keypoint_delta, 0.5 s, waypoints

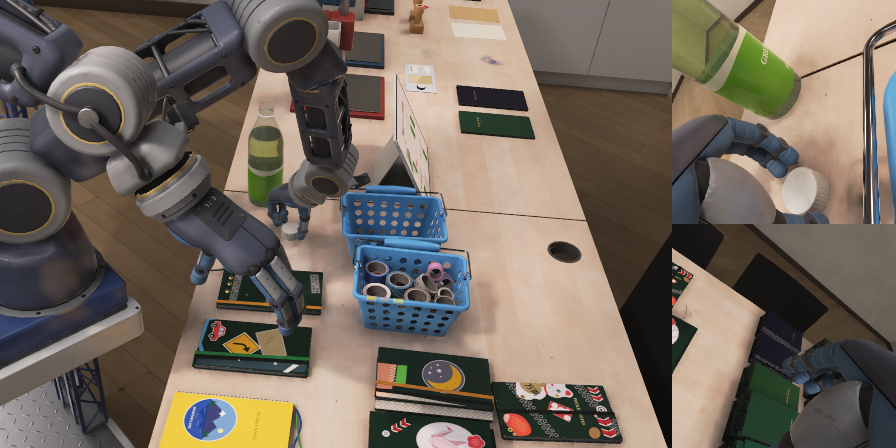R -50 476 510, 4 99 9, 92 0 -38, 81, tips 13 -10 103, 18 89 104, 3 90 105, -11 90 102. L -25 819 1053, 0 100 0, 67 0 -74, 40, tips 13 -13 104, 20 -66 105, 5 -66 105, -8 -34 56. Camera 839, 4 61 79, 100 -7 0

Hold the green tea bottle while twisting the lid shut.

R519537560495496508506496541 L500507500489501512511501488t500493500i500509500m500510500r500500500
